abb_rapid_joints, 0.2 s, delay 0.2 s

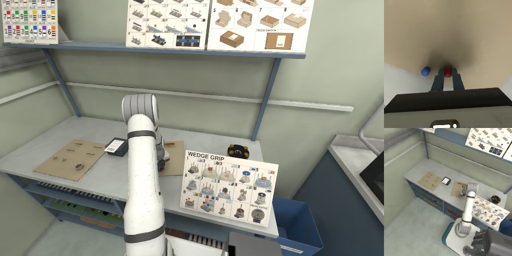R joints 68 45 107 4 24 154, 266 -490 25, 5 -5 -100, -71 -70 0, 17. Torso joints 592. Base. Head -77 36. Camera -57 64 780, 18 -79 -59, -98 -22 0
MoveAbsJ [67.8,45.2,107.0,3.5,24.0,154.4], vmax, fine, tool0;
g_MoveTo 17.5;
Set_torso [592.5];
Set_base [0.0,0.0,0.0];
Set_head [-77.3,35.8];

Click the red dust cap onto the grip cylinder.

MoveAbsJ [67.8,44.6,107.0,3.5,24.6,154.5], vmax, fine, tool0;
g_MoveTo 8.5;
Set_base [-0.1,0.0,0.0];
